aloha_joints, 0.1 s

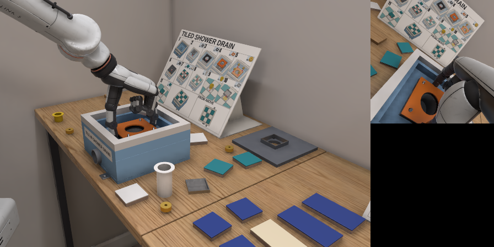R joints 46 -6 132 -26 22 23, 401 -358 88, 1 -1 -100, 55 -84 1, 68, tips 22 5 177, 21 125 178, 9 64 89, -14 61 79, -31 59 72. Torso joints 458. Base. Camera -486 -464 492, 91 -4 -41, -3 -100 1
[0.803, -0.110, 2.299, -0.452, 0.377, 0.395, 0.50, 0.022, 0.005, 0.177, 0.021, 0.125, 0.178, 0.009, 0.064, 0.089, -0.014, 0.061, 0.079, -0.031, 0.059, 0.072, 0.458, 0.000, 0.000, 0.000]

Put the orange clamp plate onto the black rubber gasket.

[0.800, -0.111, 2.301, -0.459, 0.375, 0.405, 0.39, 0.023, 0.020, 0.178, 0.022, 0.111, 0.179, 0.009, 0.064, 0.089, -0.015, 0.061, 0.079, -0.031, 0.059, 0.072, 0.458, 0.000, 0.000, 0.000]
